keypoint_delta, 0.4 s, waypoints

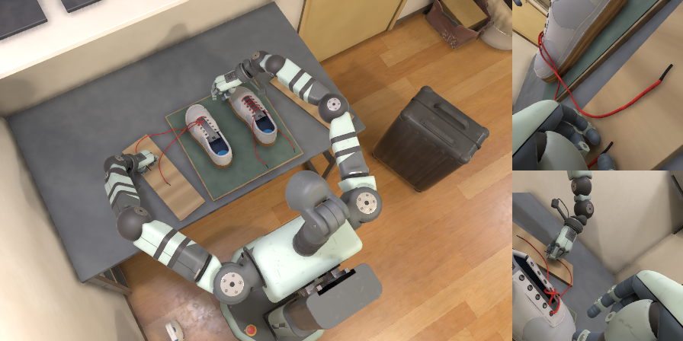R -42 1333 755, -28 95 -12, -91 -31 -26, 9, tips 13 24 105, 13 54 105, 5 37 63, -8 34 56. L -291 1494 554, -1 100 0, -66 -1 -75, 6, tips 14 -25 90, 15 -52 90, 6 -37 61, -8 -34 55. Base. Camera 2260, 6 94 35, 100 -6 0

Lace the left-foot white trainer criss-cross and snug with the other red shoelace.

R499501501505501500497498498t500500500i500501500m500500500r500500500 L500503500503501503495501493t501495499i501505499m500500496r500500497 B500500500
